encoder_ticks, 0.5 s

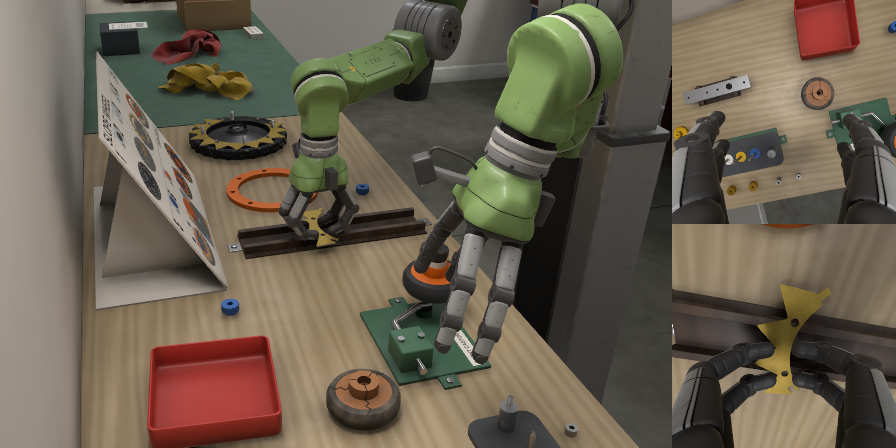R joints -35 -6 31 65 145 109 -12, 400 30 837, 0 0 -100, -98 -20 0, 16, tips 18 -17 132, 18 16 131, -18 16 132, -18 -16 131. L joints 54 12 12 101 136 149 147, 399 528 1030, 32 -1 -95, -26 -96 -8, 126, tips 18 74 147, 18 -74 147, -18 -74 147, -18 74 147. Torso joints 842. Base. Camera 677 1061 1438, -25 -84 -48, -96 28 1
1645,1975,2405,2791,3693,3293,1917,16,18,-17,132,18,16,131,-18,16,132,-18,-16,131,2667,2181,2188,3196,3597,3739,3725,126,18,74,147,18,-74,147,-18,-74,147,-18,74,147,842,0,0,2048

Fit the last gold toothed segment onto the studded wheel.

1644,1969,2415,2797,3685,3308,1910,1,18,-12,128,18,7,126,-18,7,127,-18,-7,127,2667,2181,2188,3196,3597,3740,3725,126,18,74,147,18,-74,147,-18,-74,147,-18,74,147,842,0,0,2048
